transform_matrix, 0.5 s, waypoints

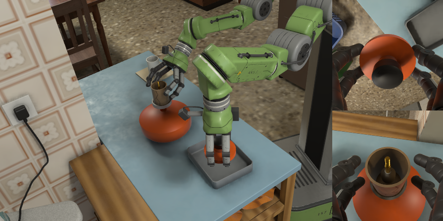R 648 66 177, 70 41 -59, 50 -86 0, 75, tips 18 -45 147, 18 45 147, -18 45 147, -18 -45 147. L 574 485 246, 0 0 -100, -38 -92 0, 65, tips 19 41 146, 18 -41 147, -18 -41 146, -18 41 147. Base. Camera 762 1087 900, -9 -78 -62, -96 23 -14
right matrix: 0.508 0.504 0.698 0.648 0.295 -0.864 0.409 0.066 0.809 -0.002 -0.588 0.177; gripper: 0.075; thumb: 0.018 -0.045 0.147; index: 0.018 0.045 0.147; middle: -0.018 0.045 0.147; ring: -0.018 -0.045 0.147
left matrix: 0.924 -0.382 -0.001 0.574 -0.382 -0.924 -0.002 0.485 -0.001 0.002 -1.000 0.246; gripper: 0.065; thumb: 0.019 0.041 0.146; index: 0.018 -0.041 0.147; middle: -0.018 -0.041 0.146; ring: -0.018 0.041 0.147
base: 0.000 0.000 0.000

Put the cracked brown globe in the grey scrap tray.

right matrix: 0.508 0.504 0.698 0.648 0.296 -0.863 0.409 0.065 0.809 -0.001 -0.588 0.177; gripper: 0.035; thumb: 0.018 -0.026 0.147; index: 0.018 0.027 0.147; middle: -0.018 0.026 0.147; ring: -0.018 -0.026 0.147
left matrix: 0.924 -0.382 -0.002 0.574 -0.382 -0.924 -0.002 0.485 -0.001 0.003 -1.000 0.246; gripper: 0.051; thumb: 0.019 0.030 0.145; index: 0.019 -0.025 0.145; middle: -0.017 -0.025 0.144; ring: -0.017 0.025 0.145
